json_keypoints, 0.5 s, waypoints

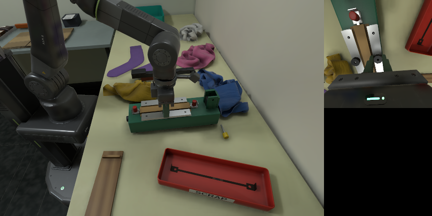R 552 -109 92, 0 0 -100, 13 -99 0, 23. Base. Camera 597 -527 529, -10 70 -71, 99 10 -4
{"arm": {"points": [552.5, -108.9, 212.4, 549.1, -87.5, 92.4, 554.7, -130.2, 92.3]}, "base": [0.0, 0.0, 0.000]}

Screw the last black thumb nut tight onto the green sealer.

{"arm": {"points": [552.7, -109.1, 212.8, 548.5, -82.3, 92.8, 555.5, -135.8, 92.7]}}
